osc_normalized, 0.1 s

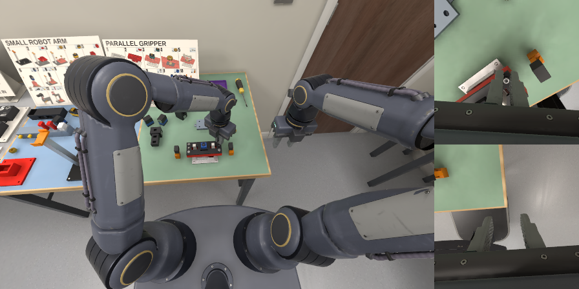R 338 -249 172, 0 0 -100, 0 -100 0, 40. L 430 -44 76, 0 0 -100, -67 -74 0, 9. Base. Head -4 58. Camera 41 -6 670, 53 -4 -85, -7 -100 0

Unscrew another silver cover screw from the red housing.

[0.000, 0.000, 0.000, 0.000, 0.000, 0.000, 0.27, 0.000, 0.012, 0.000, -0.001, 0.000, 0.350, 1.00, 0.000, 0.000, 0.000, 0.000, 0.000]
